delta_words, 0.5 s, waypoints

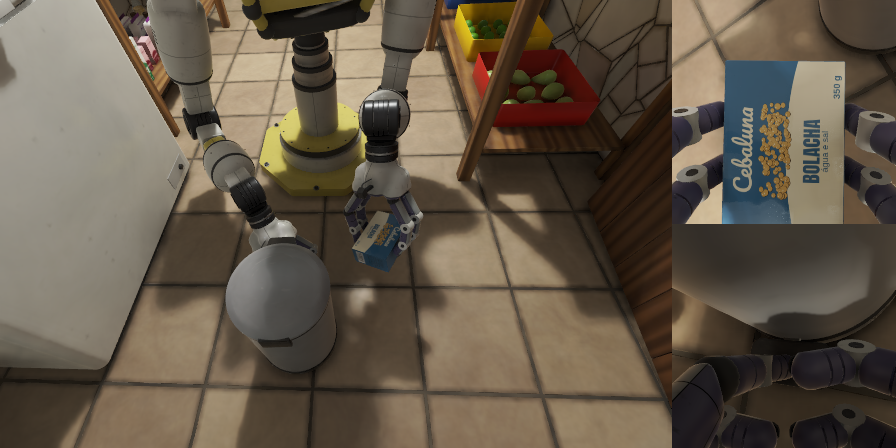R -186 1006 482, 35 82 -45, -94 31 -16, 0, tips 0 1 234, 29 18 173, -29 18 173, -29 -18 173. L 91 800 512, 2 89 -45, -83 27 49, 102, tips 29 64 234, 29 -64 235, -29 -63 235, -29 64 234. Camera 1072, -4 82 58, 100 5 0

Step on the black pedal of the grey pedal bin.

R down 41 away 1 tipaway 0t500499501i500500500m500500500r500500500 L left 92 up 55 near 7 tipnear 9 cw 14 tipleft 6 close 15t500481497i500528496m500527496r500472495
